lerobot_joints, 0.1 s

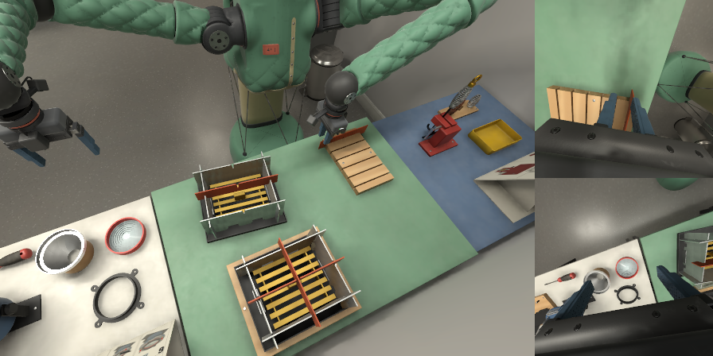R joints 1 110 12 97 112 -99 11, 601 -691 299, 0 0 -100, 0 100 0, 110. L joints 127 28 -118 121 -65 67 -6, 597 8 120, 0 0 -100, -100 -7 0, 26. Torso joints 453. Camera 1060 -351 810, -46 16 -87, 29 96 2
{"right_j1.pos": 0.6, "right_j2.pos": 110.3, "right_j3.pos": 12.3, "right_j4.pos": 97.1, "right_j5.pos": 111.9, "right_j6.pos": -99.1, "right_j7.pos": 11.0, "right_grip.pos": 100, "left_j1.pos": 127.1, "left_j2.pos": 28.0, "left_j3.pos": -117.7, "left_j4.pos": 120.9, "left_j5.pos": -65.2, "left_j6.pos": 67.4, "left_j7.pos": -5.9, "left_grip.pos": 24, "t1.pos": 453.3}

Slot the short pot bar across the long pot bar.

{"right_j1.pos": 0.5, "right_j2.pos": 110.4, "right_j3.pos": 12.3, "right_j4.pos": 97.1, "right_j5.pos": 111.9, "right_j6.pos": -99.1, "right_j7.pos": 11.0, "right_grip.pos": 100, "left_j1.pos": 128.2, "left_j2.pos": 33.6, "left_j3.pos": -120.3, "left_j4.pos": 125.5, "left_j5.pos": -67.5, "left_j6.pos": 67.1, "left_j7.pos": -5.9, "left_grip.pos": 24, "t1.pos": 452.8}
